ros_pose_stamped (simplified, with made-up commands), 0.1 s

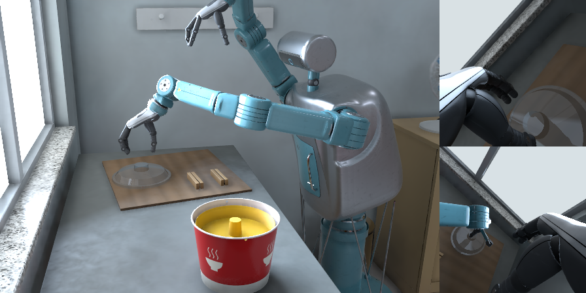R 506 -45 429, 0 0 -100, 100 0 0, 96, tips 15 -12 123, 21 106 124, 4 106 125. L 743 26 107, 0 0 -100, -100 8 0, 64, tips 15 -7 125, 24 -86 125, 7 -86 125. Base. Camera 774 1476 574, -19 -93 -31, -98 20 0
right_pose: {position: {x: 0.5065, y: -0.0449, z: 0.4291}, orientation: {x: 0.707, y: 0.707, z: 0.000, w: 0.000}}
right_gripper: {position: 0.0960}
right_thumb: {thumb_x: 0.0150, thumb_y: -0.0120, thumb_z: 0.1231}
right_index: {index_x: 0.0212, index_y: 0.1056, index_z: 0.1243}
right_middle: {middle_x: 0.0040, middle_y: 0.1063, middle_z: 0.1253}
left_pose: {position: {x: 0.7427, y: 0.0264, z: 0.1068}, orientation: {x: -0.680, y: 0.733, z: 0.001, w: 0.002}}
left_gripper: {position: 0.0638}
left_thumb: {thumb_x: 0.0148, thumb_y: -0.0070, thumb_z: 0.1246}
left_index: {index_x: 0.0242, index_y: -0.0857, index_z: 0.1253}
left_middle: {middle_x: 0.0068, middle_y: -0.0858, middle_z: 0.1255}
base: {forward: 0.0000, left: 0.0000, turn_left: 0.000}

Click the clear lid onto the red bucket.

right_pose: {position: {x: 0.5067, y: -0.0451, z: 0.4289}, orientation: {x: 0.707, y: 0.707, z: 0.000, w: 0.000}}
left_pose: {position: {x: 0.7428, y: 0.0265, z: 0.1025}, orientation: {x: -0.680, y: 0.733, z: 0.000, w: 0.002}}
left_gripper: {position: 0.0625}
left_thumb: {thumb_x: 0.0148, thumb_y: -0.0094, thumb_z: 0.1246}
left_index: {index_x: 0.0241, index_y: -0.0838, index_z: 0.1253}
left_middle: {middle_x: 0.0068, middle_y: -0.0839, middle_z: 0.1255}
base: {forward: 0.0001, left: 0.0000, turn_left: 0.000}
